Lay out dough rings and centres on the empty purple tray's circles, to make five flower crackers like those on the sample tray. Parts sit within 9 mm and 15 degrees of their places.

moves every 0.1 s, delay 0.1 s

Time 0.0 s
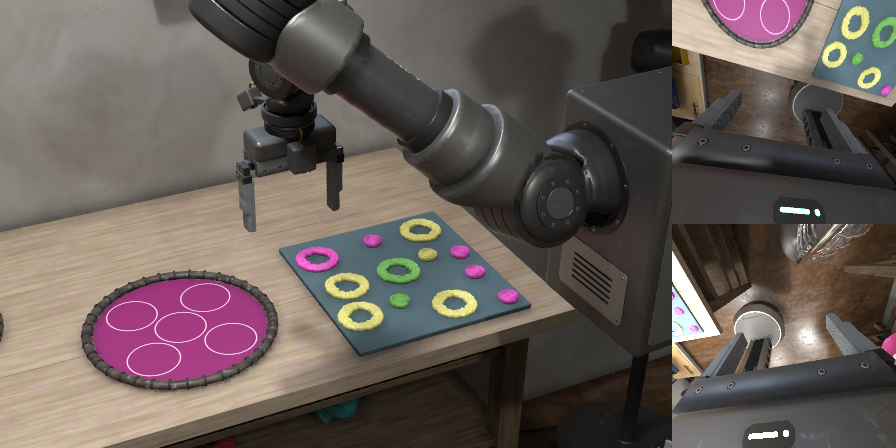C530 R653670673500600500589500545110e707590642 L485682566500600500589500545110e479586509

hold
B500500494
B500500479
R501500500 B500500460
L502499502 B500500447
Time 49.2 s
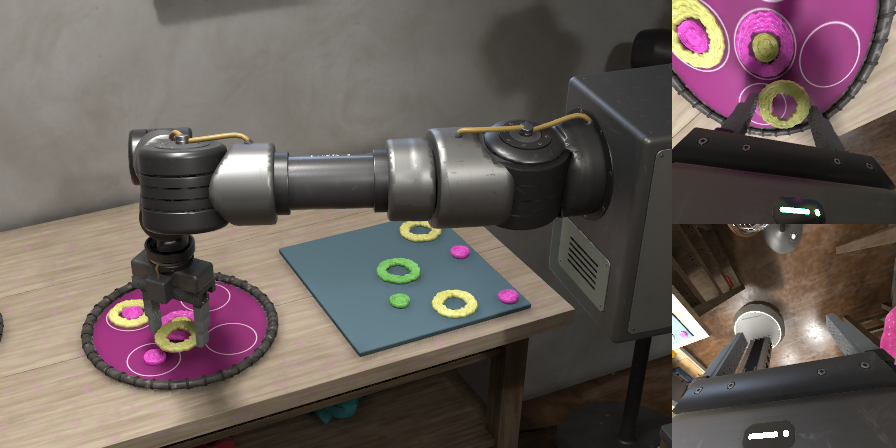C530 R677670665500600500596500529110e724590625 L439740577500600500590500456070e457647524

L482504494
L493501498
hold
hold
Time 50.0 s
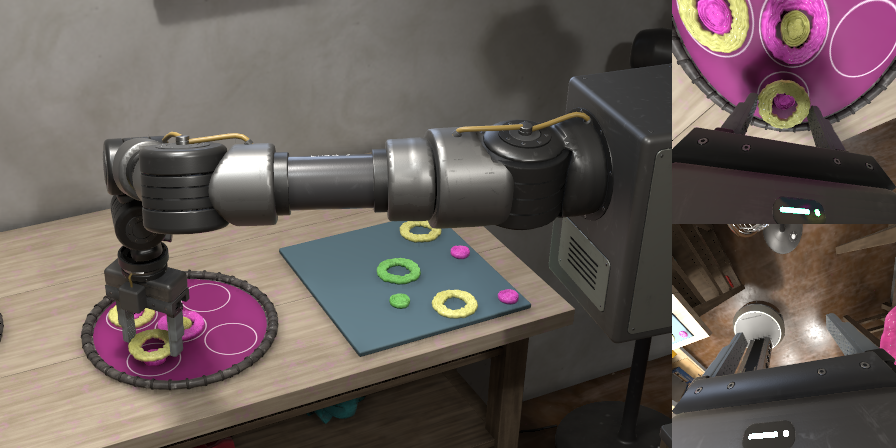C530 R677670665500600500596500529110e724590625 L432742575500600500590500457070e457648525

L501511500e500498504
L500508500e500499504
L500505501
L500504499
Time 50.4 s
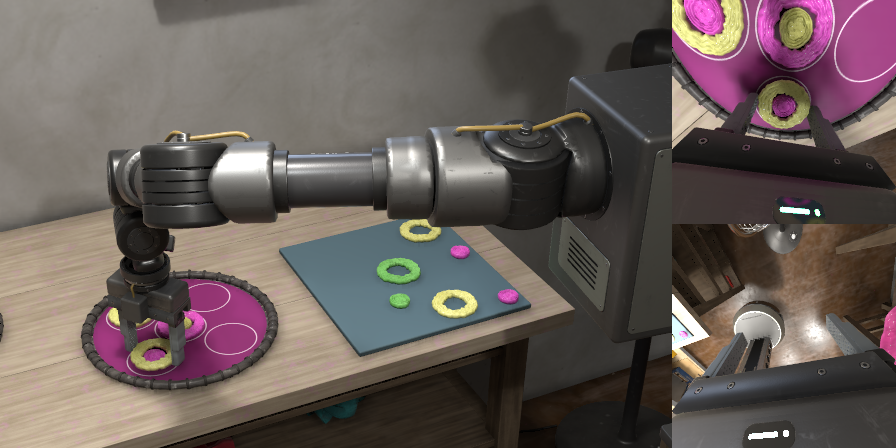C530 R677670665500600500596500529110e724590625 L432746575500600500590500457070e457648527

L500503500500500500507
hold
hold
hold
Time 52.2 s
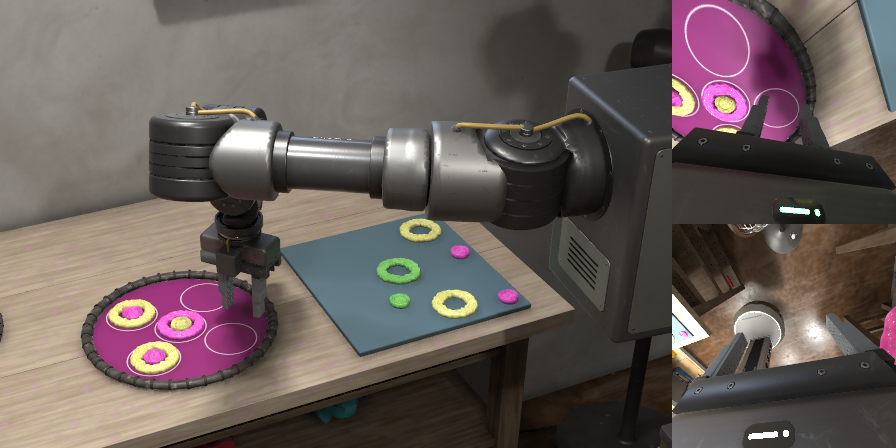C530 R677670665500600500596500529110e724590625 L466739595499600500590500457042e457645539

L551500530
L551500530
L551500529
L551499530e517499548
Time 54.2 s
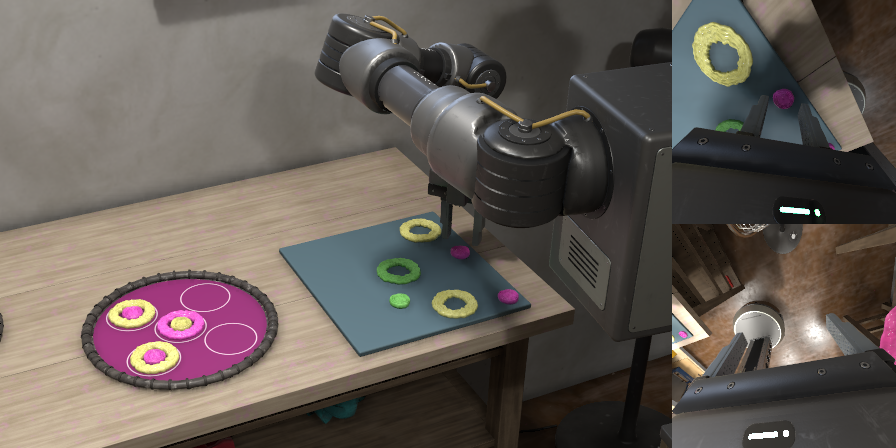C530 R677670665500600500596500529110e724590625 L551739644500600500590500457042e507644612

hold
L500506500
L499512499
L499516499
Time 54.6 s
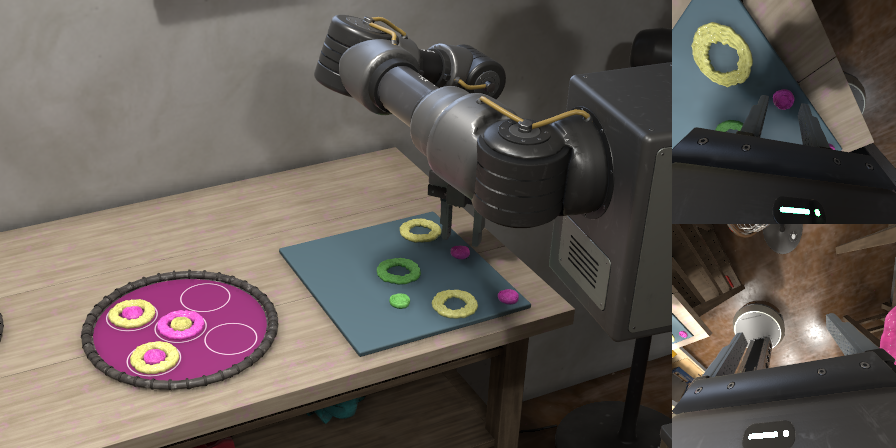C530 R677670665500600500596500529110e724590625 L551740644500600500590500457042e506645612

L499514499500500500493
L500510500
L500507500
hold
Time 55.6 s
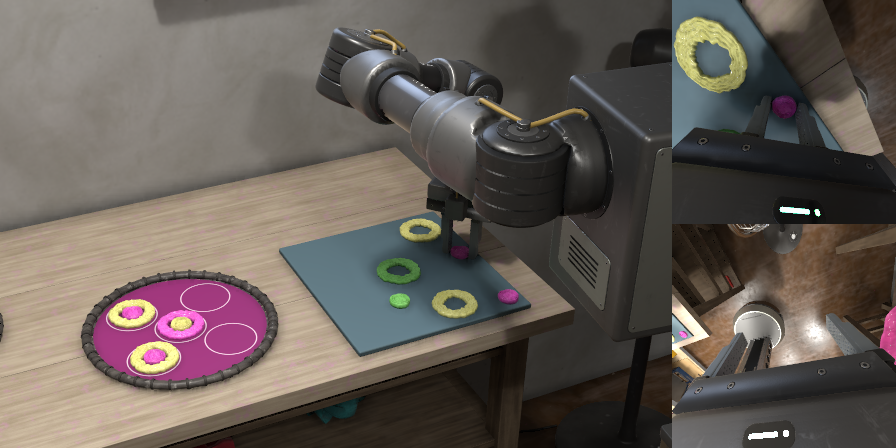C530 R677670665500600500596500529110e725590625 L551746643500600500590500457035e507649612

hold
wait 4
L500492500
L498485499
L488481496
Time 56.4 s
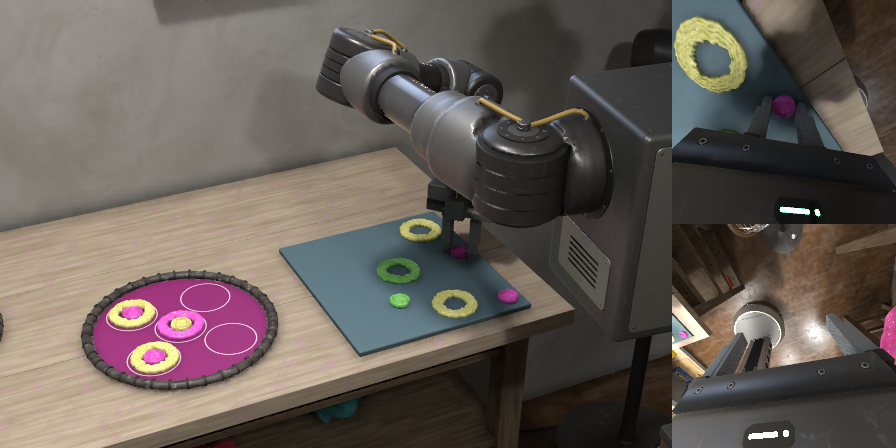C530 R677670665500600500596500529110e724590625 L551745643500600500590500457032e507649612

L475484492
L458489488
L447495485e460490472
L440500483
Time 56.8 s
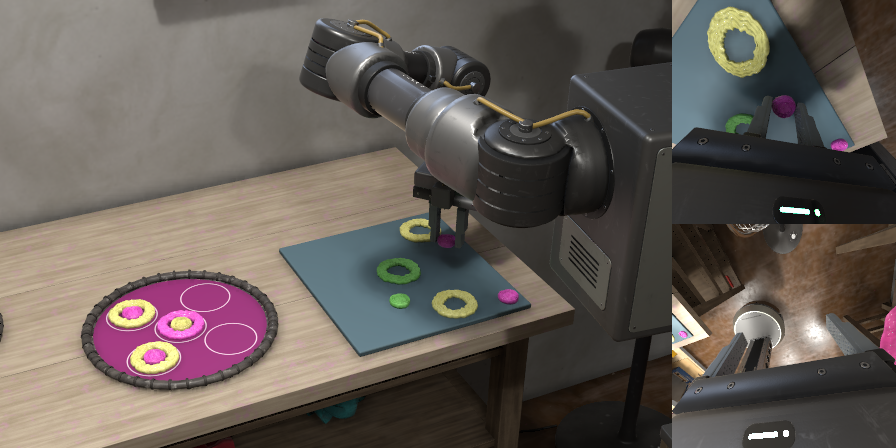C530 R677670665500600500596500529110e725590625 L543739641500600500590500457032e499644608

L440500483
L441500483
L441500483
L441500483e469497463
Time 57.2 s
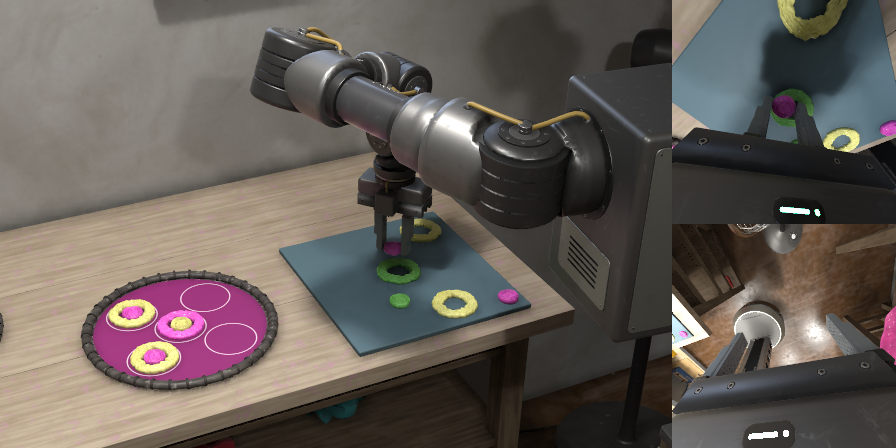C530 R677670665500600500596500529110e725590625 L520739635500600500590500457032e483643594

L441500483e474495465
L440500483e476495465
L440500484
L441499484
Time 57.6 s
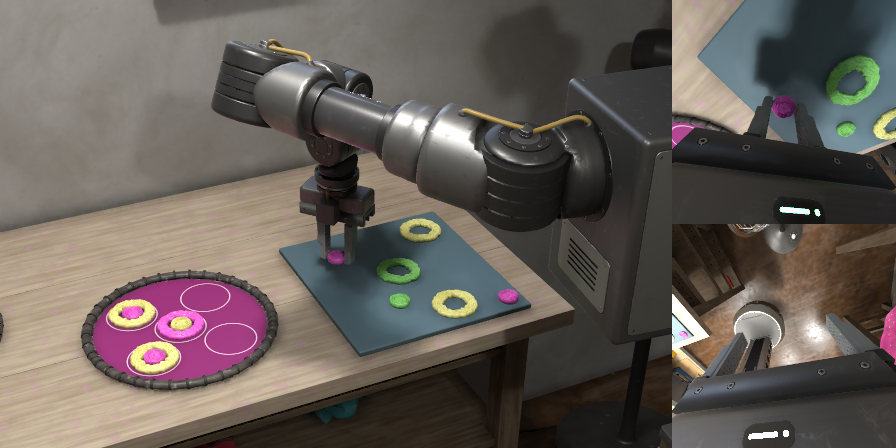C530 R677670665500600500596500529110e724590625 L497739628500600500590500457032e472641580

L440500483
L440500483
L441501483e490499478
L441502483e493499483
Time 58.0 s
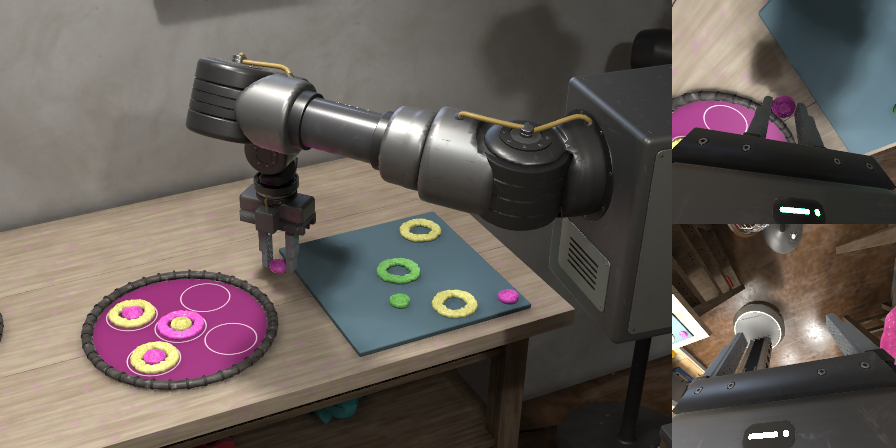C530 R677670665500600500596500529110e724590625 L474739622500600500590500457032e465642568

L442503483
L452505487
L464505490
L481504495
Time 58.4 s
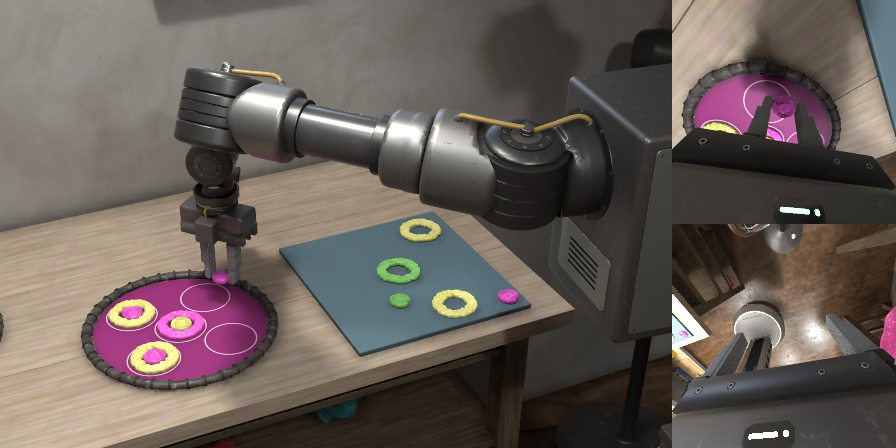C530 R677670665500600500596500529110e724590625 L452740616500600500590500457032e463642563

hold
L500500500
hold
hold
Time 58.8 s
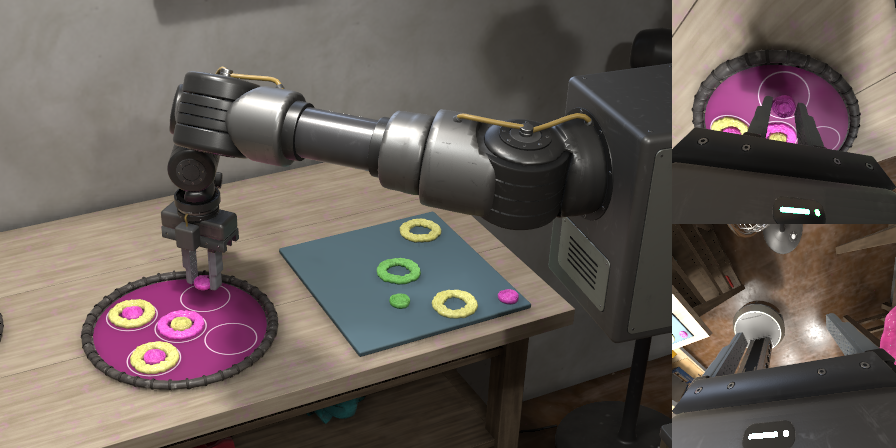C530 R677670665500600500596500529110e724590625 L447741615500600500590500457032e463643563

L500506500
L500512500
L500515500
L500513501
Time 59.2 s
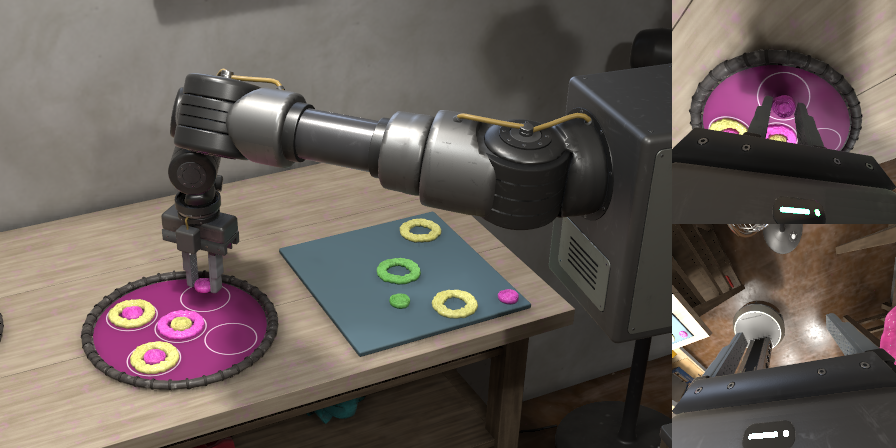C530 R677670665500600500596500529110e724590625 L447743615500600500590500457032e463644563

L500509500
L500505500500500500507
hold
hold
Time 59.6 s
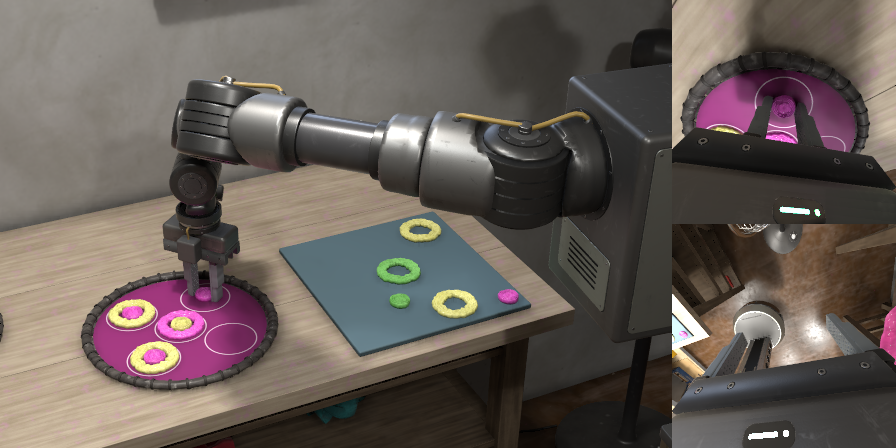C530 R677670665500600500596500529110e724590625 L447747615500600500590500457035e463647564

hold
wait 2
L500493500
L503486500
L514481499
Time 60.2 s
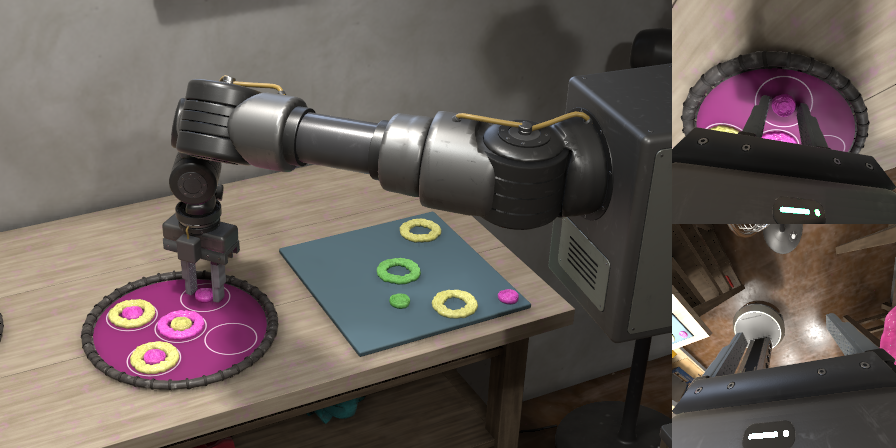C530 R677670665500600500596500529110e724590625 L447746615500600500590500457039e463646564

L527481497500501500540
L544485496500503500540
L556490495500504500540
L562496495500504500531
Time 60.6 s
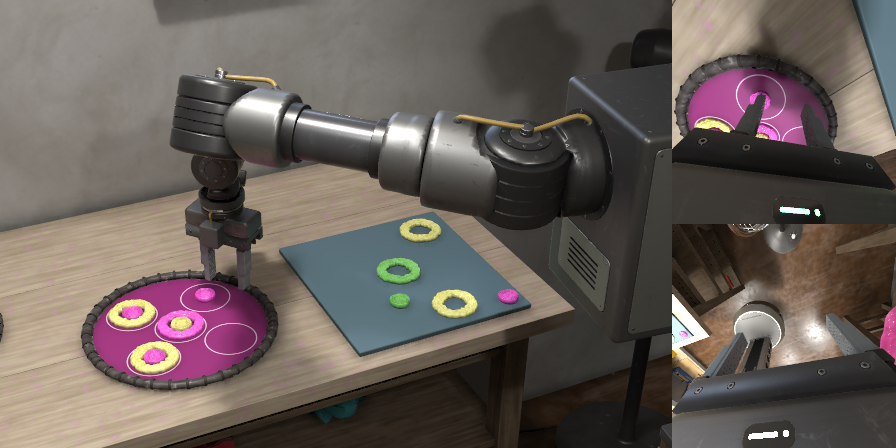C530 R677670665500600500596500529110e724590625 L459739614500600500589500455058e462642560

L564499495500504499500e502498505
L564500495500504499500e504499511
L564500494500504499500e507500517
L564500495500504499500e509499523
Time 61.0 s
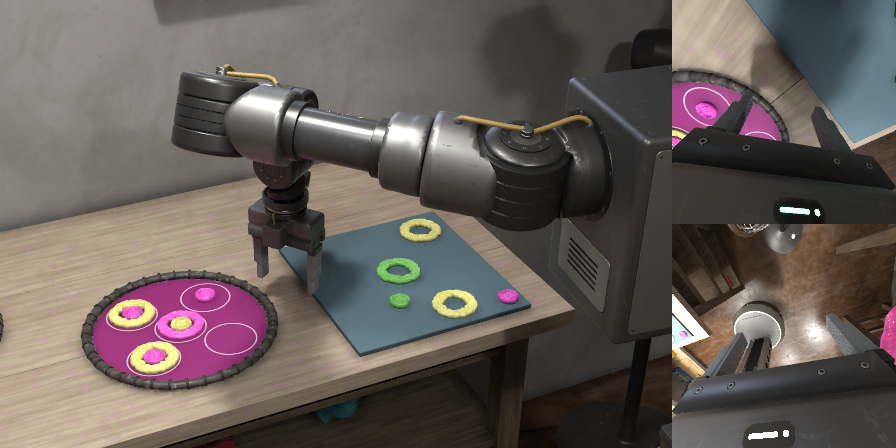C530 R677670665500600500596500529110e724590625 L483739612500600501587501450081e462642561

L563500494499504500500
L564499495500504500500
L564501494500504499500
L564500495500504499500
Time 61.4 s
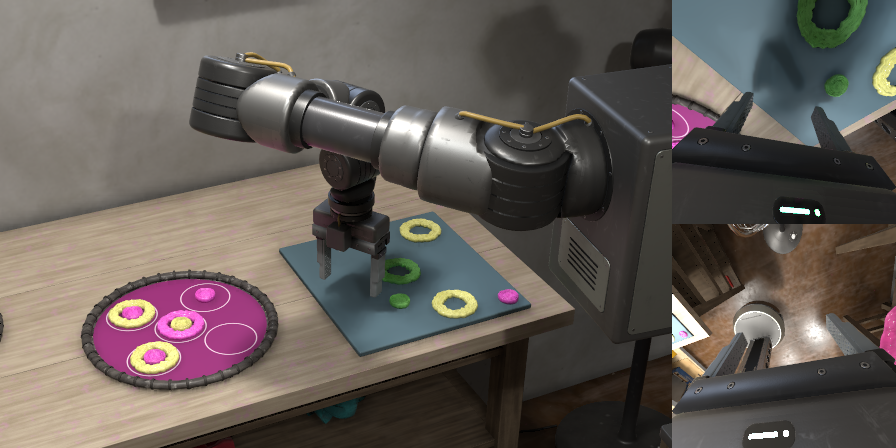C530 R677670665500600500596500529110e724590625 L508739609499600501584501446081e467642572

L563500495499504499500
L564500494499504500500e537500551
L562500495500503500500
L551500496500503500500
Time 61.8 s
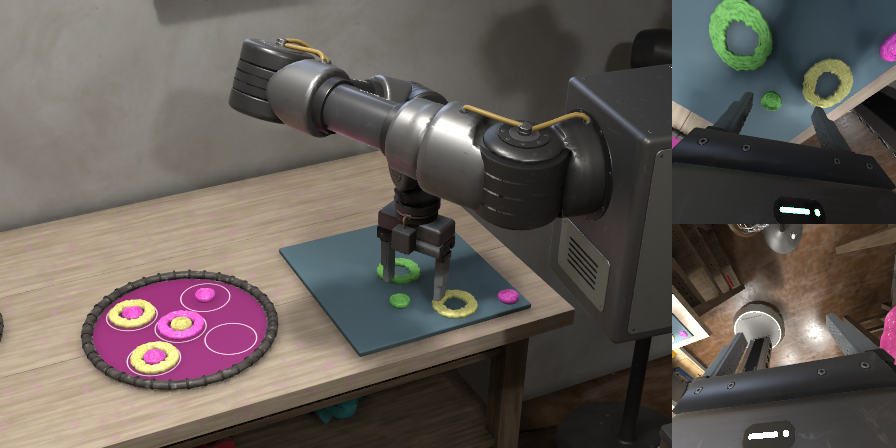C530 R677670665500600500596500529110e724590625 L532739607500600500581500442081e478643589

L538501497500502499500
L520501497
hold
L500500500
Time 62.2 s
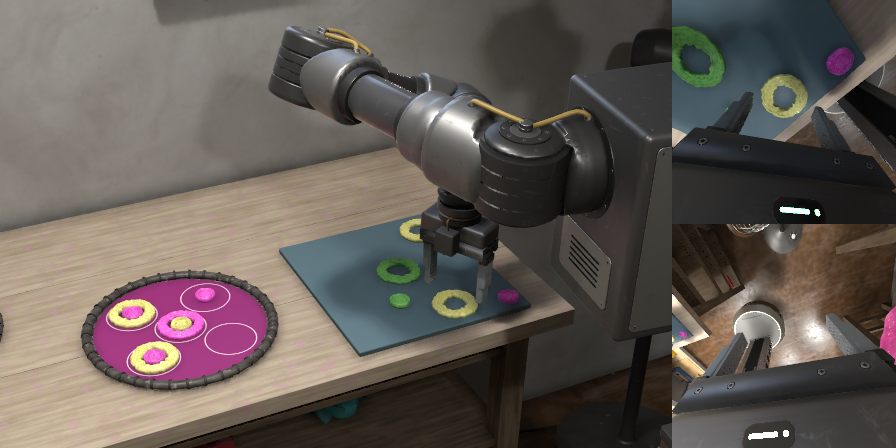C530 R677670665500600500596500529110e724590625 L545739606500600500580500440081e491644601

hold
hold
hold
L500506500
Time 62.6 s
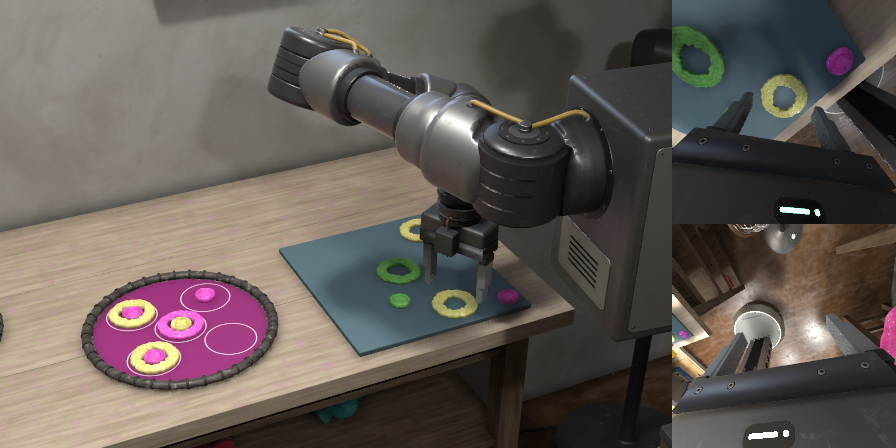C530 R677670665500600500596500529110e724590625 L545739606500600500580500440081e491644601

L500512500
L501516500
L501514500500500500492
L500510500
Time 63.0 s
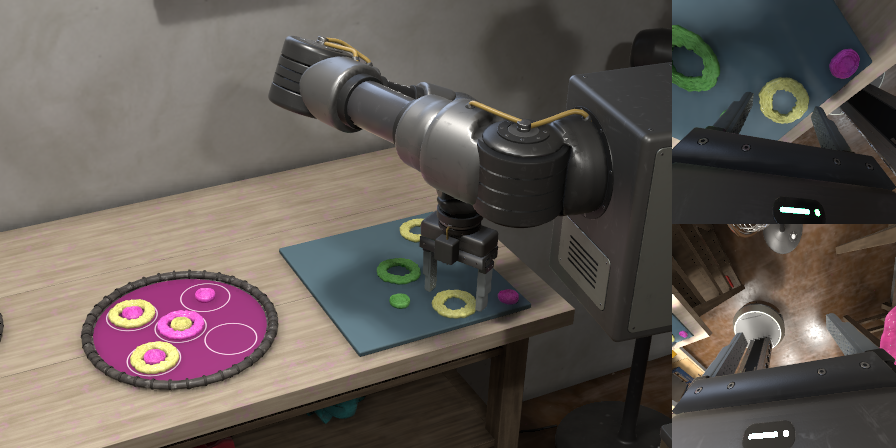C530 R677670665500600500596500529110e725590625 L546743606500600500580500440081e491648601

L500507500
hold
hold
hold
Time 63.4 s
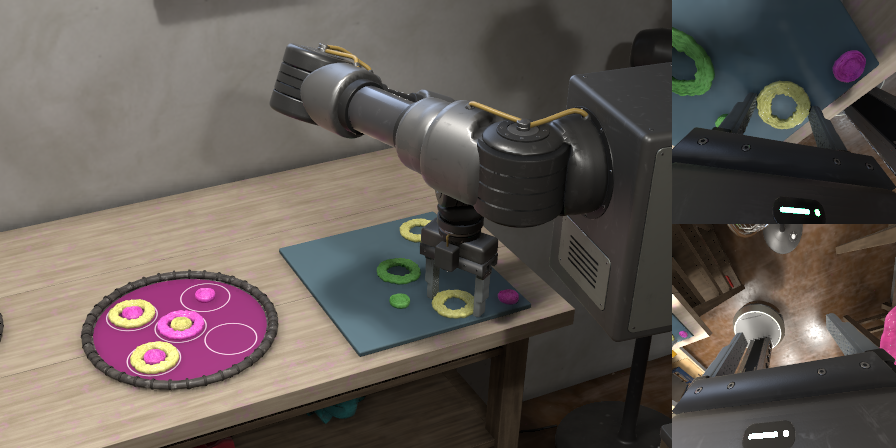C530 R677670665500600500596500529110e725590625 L546746606500600500580500440073e491650602

hold
L500500500500500500497
hold
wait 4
L500492499
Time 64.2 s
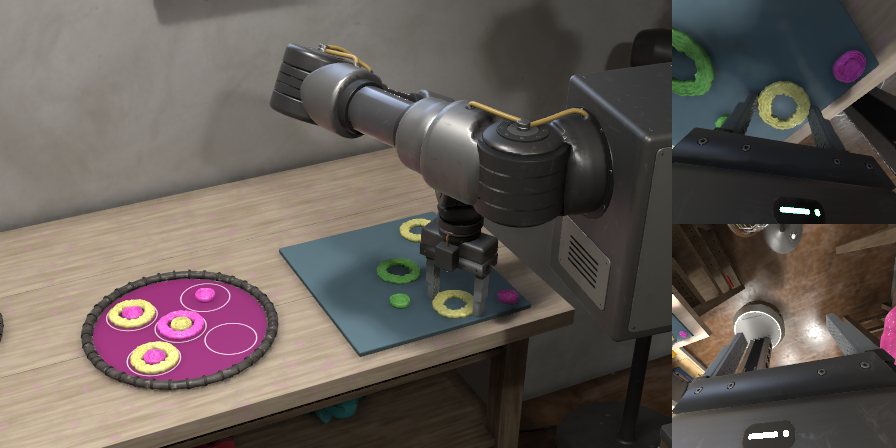C530 R677670665500600500596500529110e725590625 L546746606500600500580500440071e491651602

L497485500
L487481501
L473484502500499500500
L455489503500497500500e467485466
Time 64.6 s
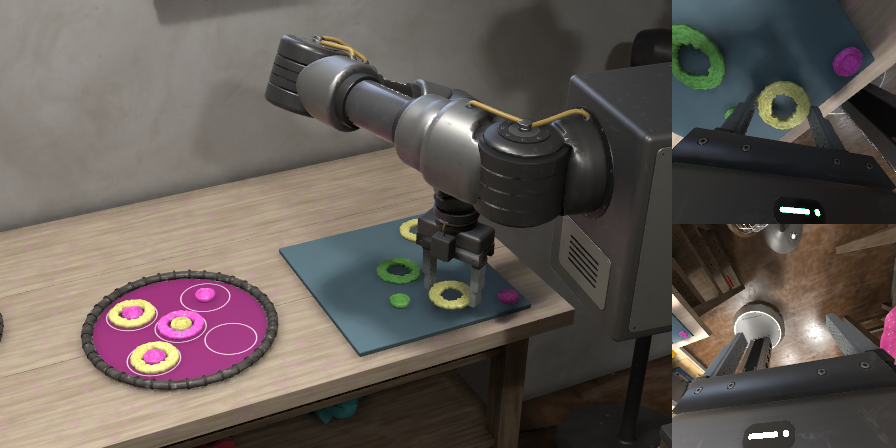C530 R677670665500600500596500529110e725590625 L543741606500600500580500440071e489647600

L444496504500496500500
L437499505500496500500
L436500505500496500500
L436500505500496500500
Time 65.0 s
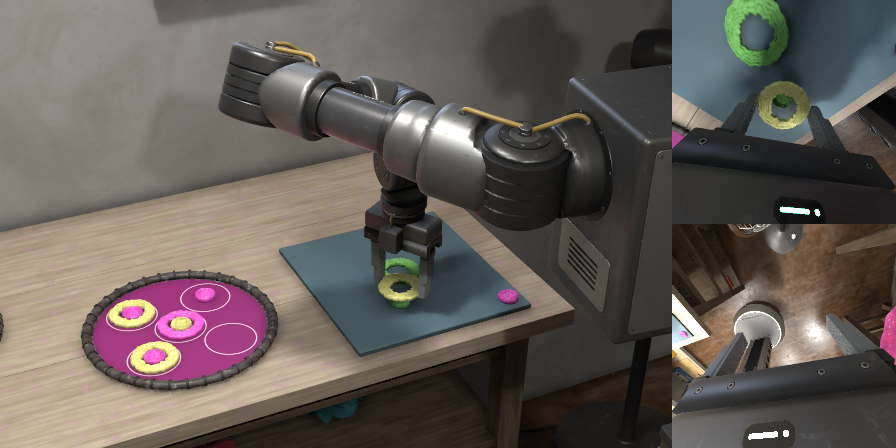C530 R677670665500600500596500529110e724590625 L521739608501600500583500444071e475643585

L437500505500496501500e477497459
L437500505500496501500e482496464
L436500506500496501500e485496468
L436499506500496500500e489498474
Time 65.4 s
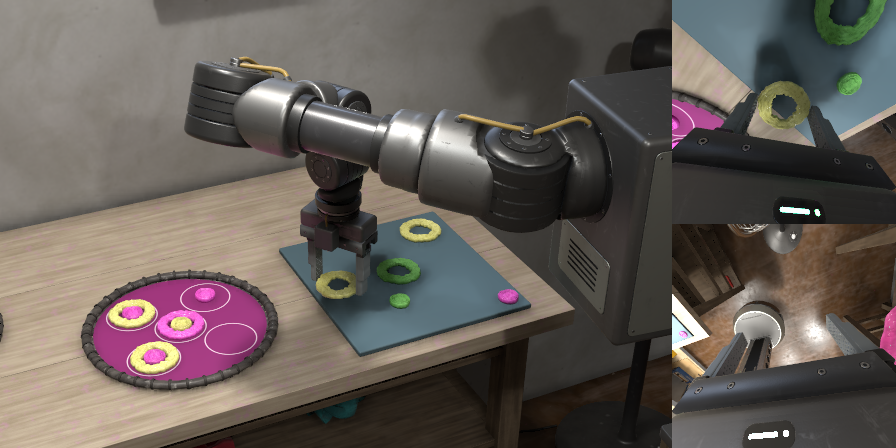C530 R677670665500600500596500529110e724591625 L497739610500600500586500448071e466642569

L436500505500496500500e492500479
L436500505500496501500e494498485
L437501505500496501500
L438501506501497501500
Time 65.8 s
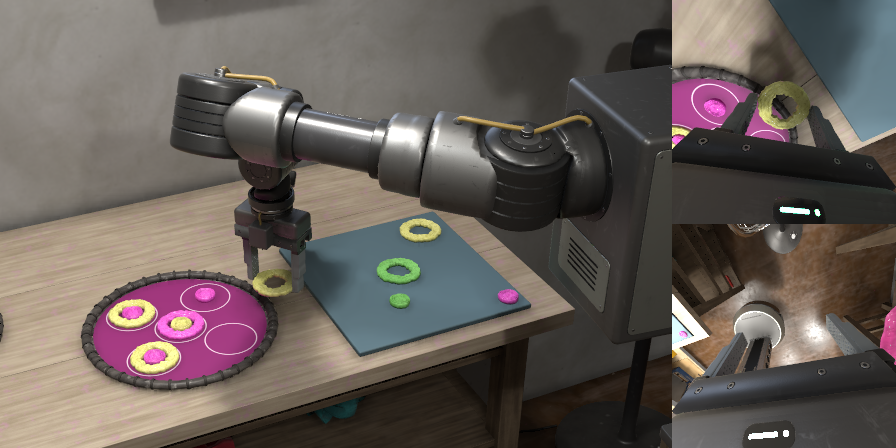C530 R677670665500600500596500529110e724590625 L472739612501600500588499453071e462642560

L439504505500497501500
L448505504500497501500
L461506504
L480504502
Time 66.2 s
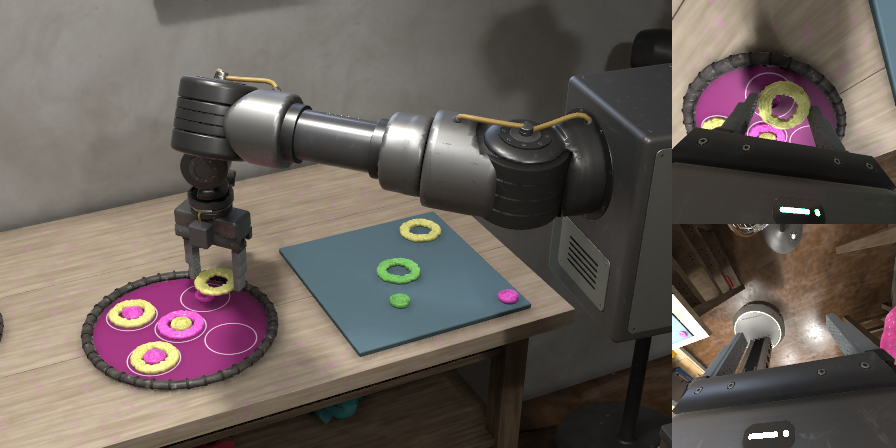C530 R677670665500600500596500529110e724590625 L450740614501600500590499456071e462643560

L493501501500499501500
hold
hold
hold
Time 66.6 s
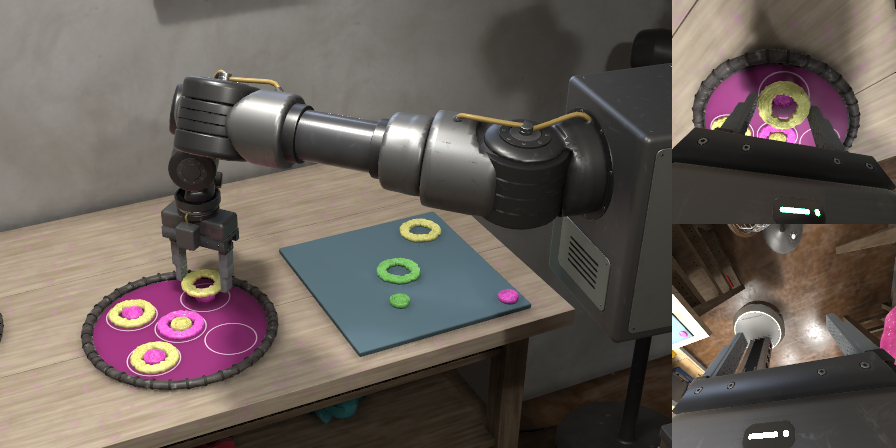C530 R677670665500600500596500529110e724590625 L447741615500600500590500457071e463644562

L500501501
L500506501
L501510501
L501512501
L501510501
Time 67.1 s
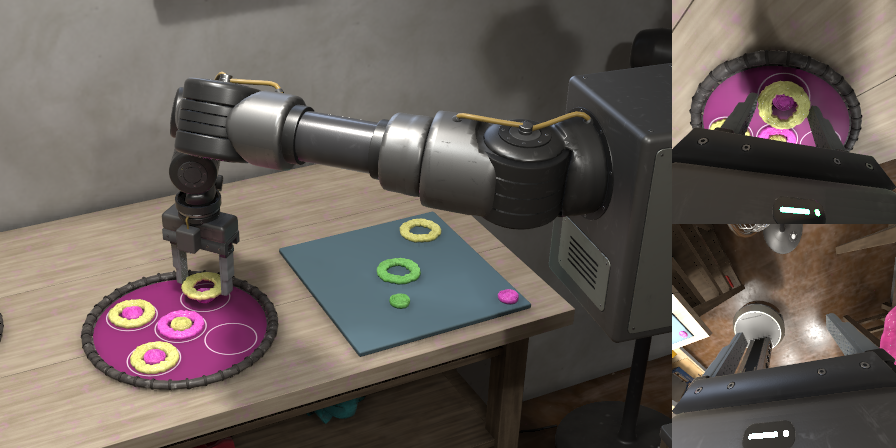C530 R677670665500600500596500529110e724590625 L447743615500600500590500457071e463645563

L500508500
L500506500
L500504501
L501503500500500500507
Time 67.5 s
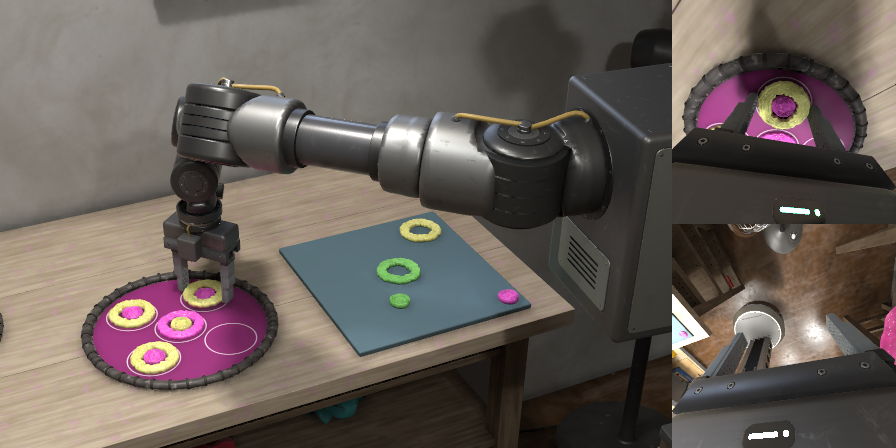C530 R677670665500600500596500529110e724590625 L447746615500600500590500457071e463647564

hold
hold
hold
hold
hold
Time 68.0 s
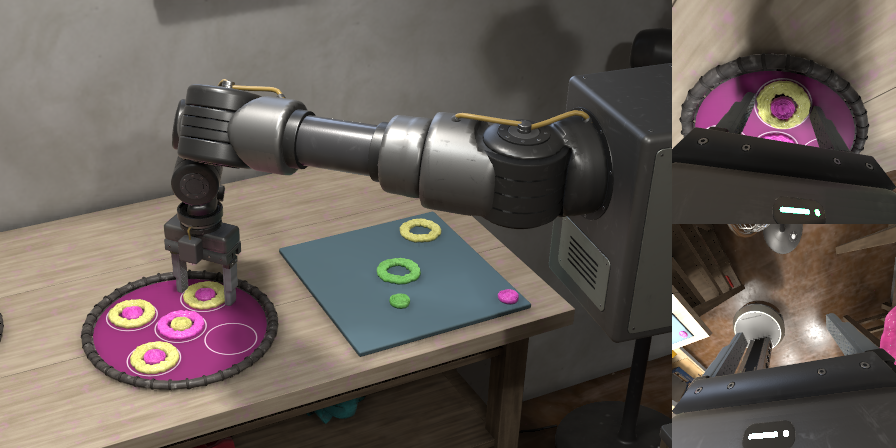C530 R677670665500600500596500529110e724590625 L447747615500600500590500457078e463648564

L500493500
L502486500
L512481500501501500500e497485492
L526481499500503500464
L543485498500505500500
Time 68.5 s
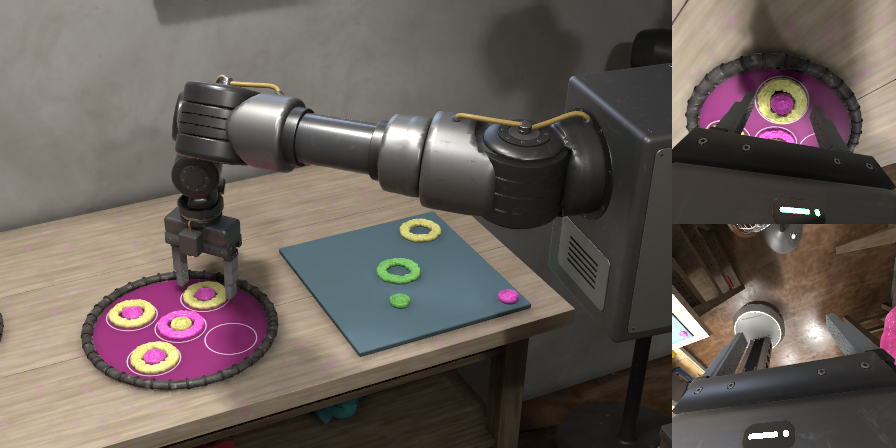C530 R677670665500600500596500529110e724590625 L448743615500600500590500457078e463645562

L555490498500506499500
L562496498500506499500
L562499498500506499500
L562500498500506500500e505499513
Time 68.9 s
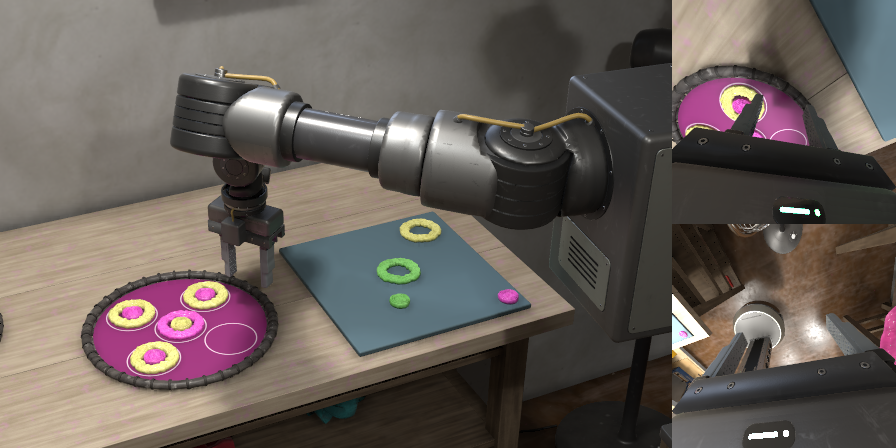C530 R677670665500600500596500529110e724590625 L467739614500600501587501451049e462642560

L562500498499506500500e508496521
L562500498499506499500
L563500498499506499500
L562501497500506499500
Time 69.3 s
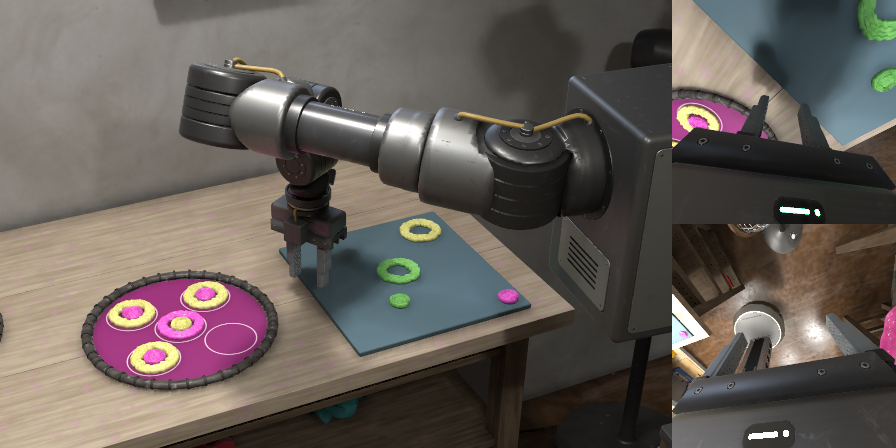C530 R677670665500600500596500529110e724590625 L491739614499600500583501444042e465641567

L562499498500507499500
L562500497500507499500e525500540
L562500498500506500500
L562500498500506500500
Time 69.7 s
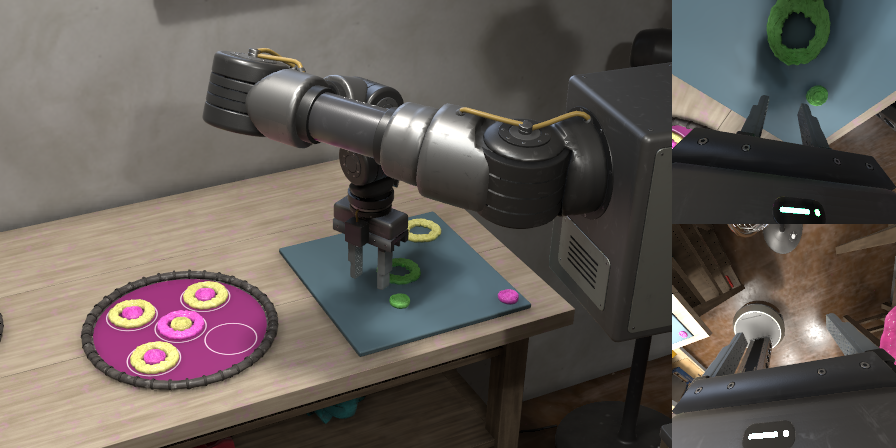C530 R677670665500600500596500529110e724590625 L515739612500600500578500437042e472643580

L562499499500506500500
L561500498500506499500
L561500497500506499500e548503543
L562500497500506499500e554501542
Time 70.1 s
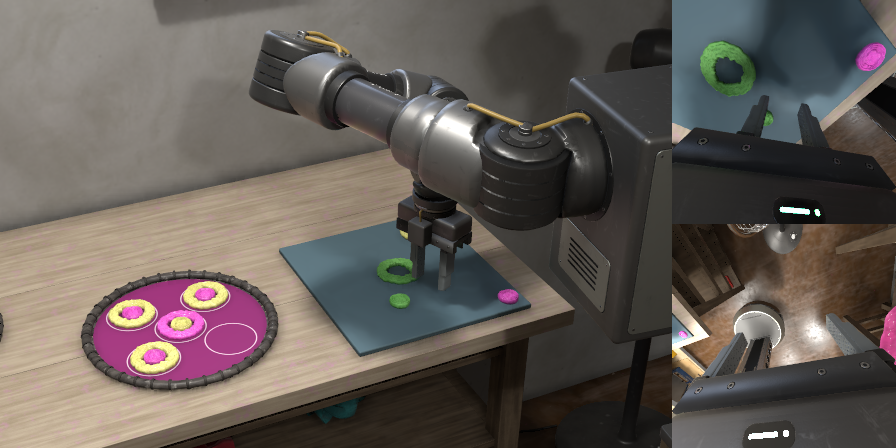C530 R677670665500600500596500529110e724590625 L539739612500600500572501431042e487644598

L560500498500506500500
L551500499500505500500
L537501499500504500500
L519500499
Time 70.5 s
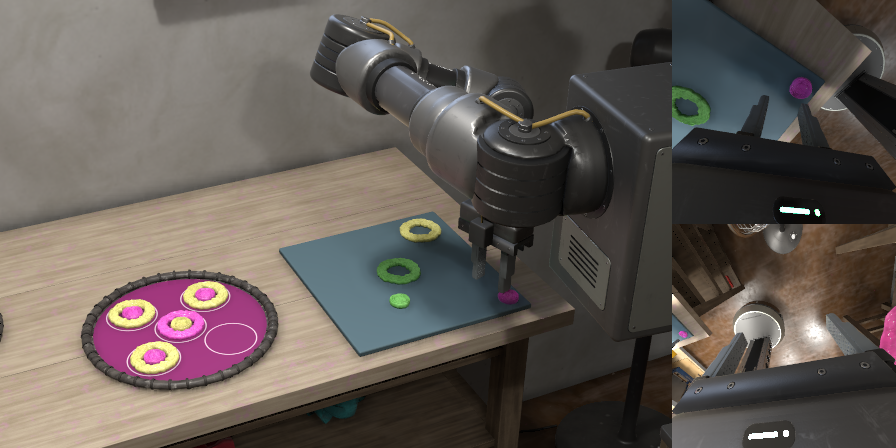C530 R677670665500600500596500529110e724590625 L562739611500600500567500426042e507645612

L507500499
hold
hold
hold
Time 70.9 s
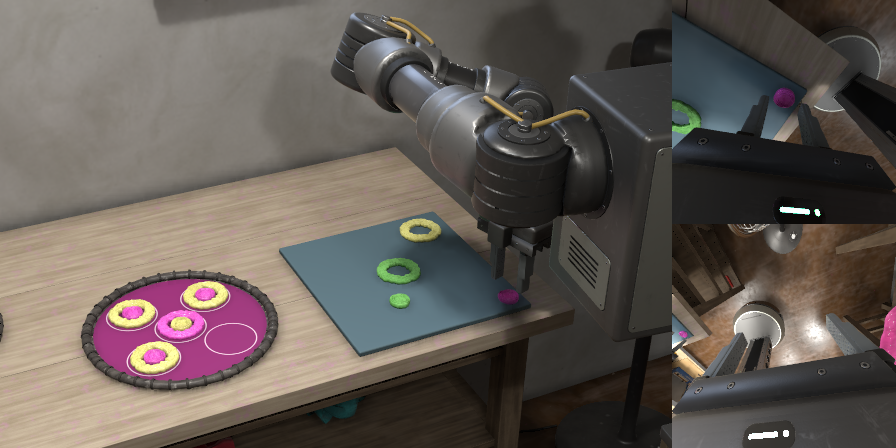C530 R677670665500600500596500529110e724590625 L567739610500600500565500424042e512645615

L500507500
L500513499
L500516499
L500513500500501500492
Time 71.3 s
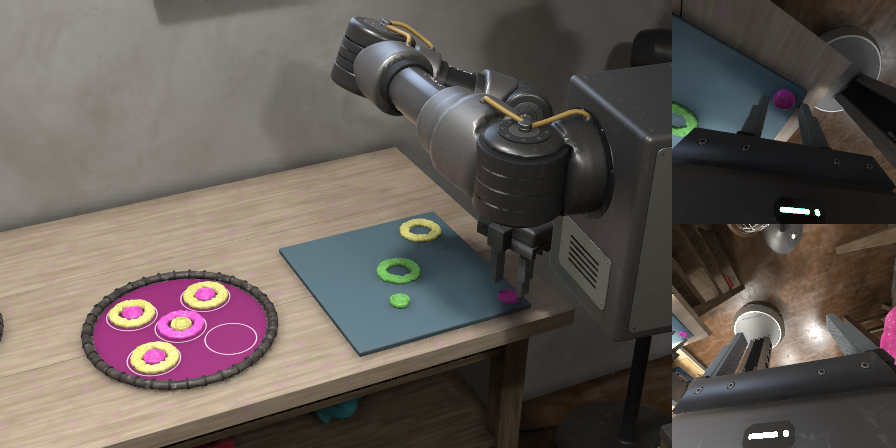C530 R677670665500600500596500529110e725590625 L567741610500600500566500424042e512647615

L500510500
L500506500500500500500
L500503500
hold
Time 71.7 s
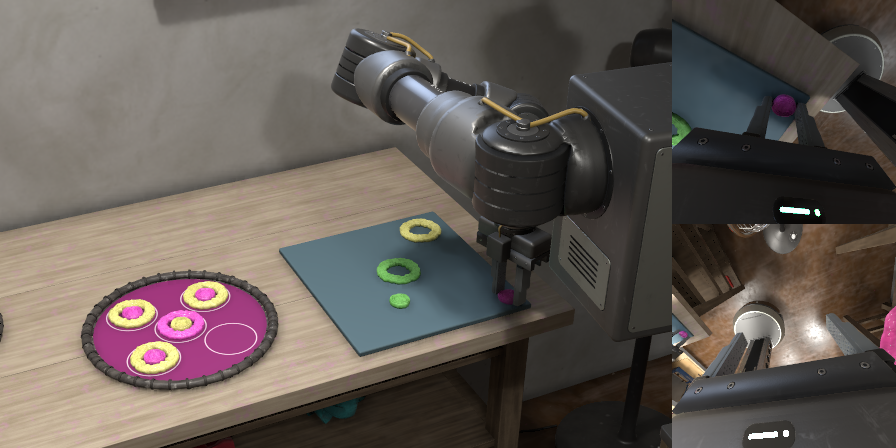C530 R677670665500600500596500529110e725590625 L567745610500600500565500424034e513651615

hold
hold
hold
L500500500500500500497
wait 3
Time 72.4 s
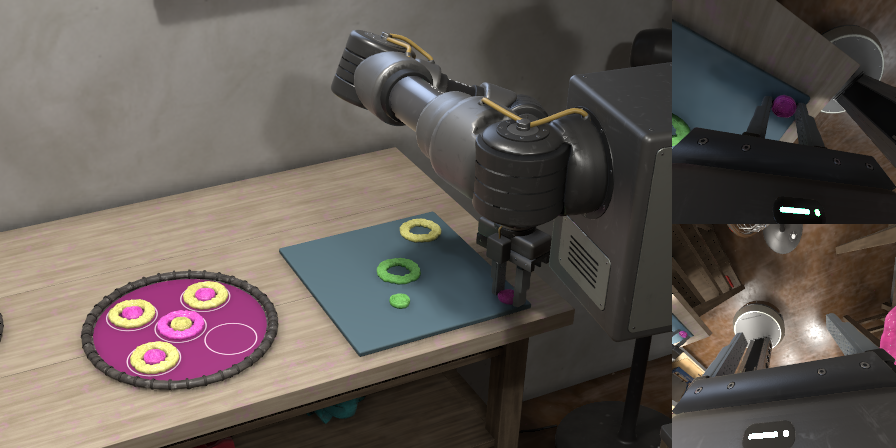C530 R677670665500600500596500529110e725590625 L567746610500600500565500424032e512651615

hold
hold
L500493500
L498485499
L487481497500501500500
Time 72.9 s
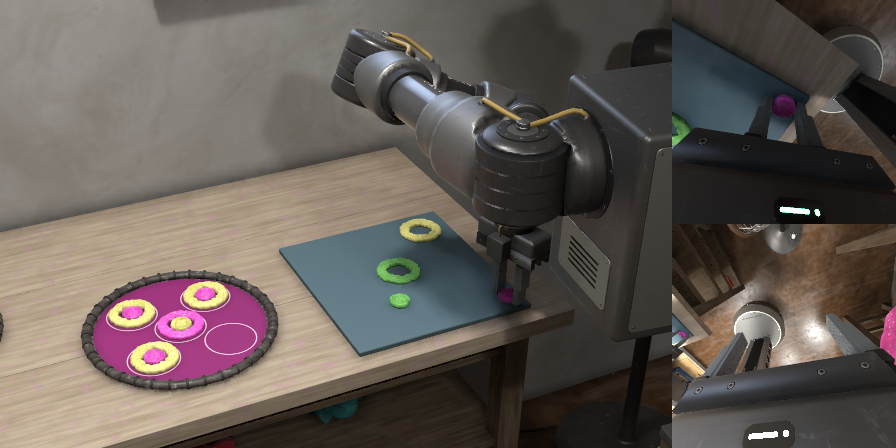C530 R677670665500600500596500529110e724590625 L567744610500600500565500424031e512651615

L473483494500503500500
L457490490500505500500
L446495488500506500500e449491467
L439499486500507500500e443493458
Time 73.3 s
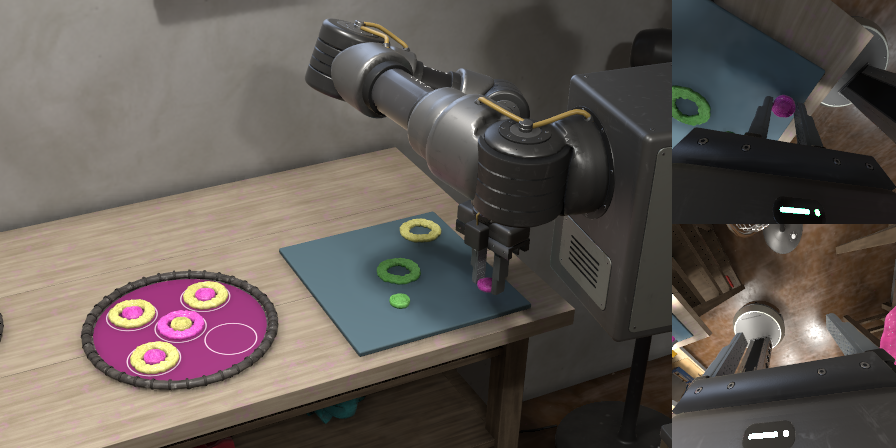C530 R677670665500600500596500529110e725590625 L555739608500600500562500421031e503645610

L438500486500507500500
L438500486500507500500
L438501486500507500500
L439500487500507500500
